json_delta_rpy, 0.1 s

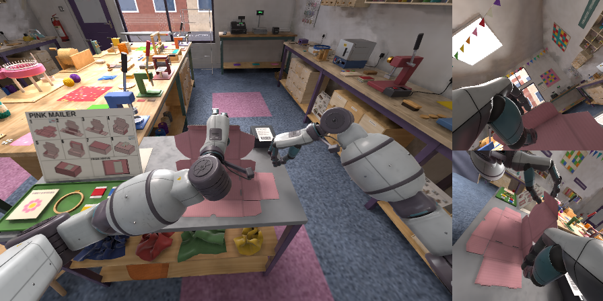R 673 -211 111, 2 9 -100, 33 94 9, 0, tips 20 55 151, 30 64 155, 7 61 153. L 696 19 252, 81 1 -59, -59 -1 -81, 44, tips 21 -26 153, 30 -90 155, 6 -90 155. Base. Head 0 42. Camera 198 0 603, 74 0 -67, 0 -100 0

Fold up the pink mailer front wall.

{"left": {"position": {"x": -13.6, "y": -0.1, "z": 5.2}, "rotation": {"roll": 0.0, "pitch": 3.0, "yaw": -0.5}}}
